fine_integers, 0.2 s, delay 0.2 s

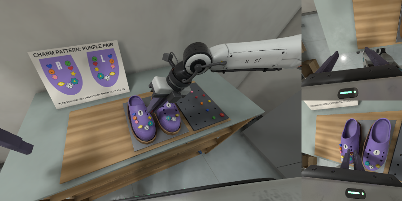R 422 -48 958, 12 41 -91, 21 -90 -37, 14. L 271 369 1022, 0 0 -100, 22 -98 0, 110. Base. Head -7 49. Camera 147 -9 1334, 65 -8 -76, -12 -99 0
42151,-4806,95801,-27159,-2564,-2325,1362,27122,36853,102199,-31217,-3508,-5,10977,0,0,0,-1215,8588

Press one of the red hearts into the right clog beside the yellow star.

42544,-3739,93682,-27111,-2584,-2424,362,27093,36845,102199,-31217,-3508,-6,10977,-5,-3,-1,-1226,8588
